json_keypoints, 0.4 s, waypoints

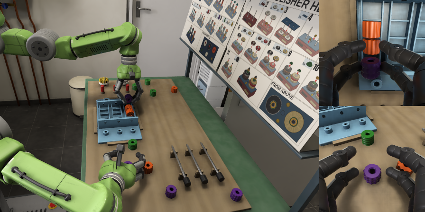R 497 -228 62, 35 85 -40, 92 -38 0, 42, tips 18 -29 147, 18 29 147, -18 29 146, -18 -29 146. L 540 74 90, -1 -16 -99, -100 0 1, 17, tips 18 17 145, 18 -16 145, -18 -20 146, -18 20 146. Base. Camera 424 -714 582, 25 80 -54, 97 -24 9
{"right": {"points": [454.6, -329.6, 110.4, 467.9, -216.2, 62.1, 525.3, -240.0, 62.1], "thumb": [18.4, -29.1, 146.8], "index": [18.4, 29.0, 147.0], "middle": [-18.4, 29.4, 146.3], "ring": [-18.4, -29.0, 146.4]}, "left": {"points": [541.2, 92.7, 208.0, 521.8, 73.8, 89.6, 559.0, 73.6, 89.4], "thumb": [18.4, 16.9, 144.8], "index": [18.4, -16.3, 144.6], "middle": [-18.4, -20.3, 145.9], "ring": [-18.4, 20.1, 145.9]}, "base": [0.0, 0.0, 0.000]}

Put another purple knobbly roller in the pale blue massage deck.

{"right": {"points": [455.8, -326.1, 94.8, 481.3, -217.8, 46.3, 514.7, -231.7, 46.3], "thumb": [18.4, -15.2, 146.8], "index": [18.4, 14.6, 147.0], "middle": [-18.4, 17.3, 146.3], "ring": [-18.4, -15.9, 146.4]}, "left": {"points": [540.7, 96.2, 190.8, 520.2, 78.1, 72.2, 560.0, 78.0, 72.1], "thumb": [18.4, 18.0, 145.8], "index": [18.4, -17.9, 145.6], "middle": [-18.4, -17.2, 144.9], "ring": [-18.4, 17.0, 144.9]}, "base": [0.1, 0.0, 0.000]}
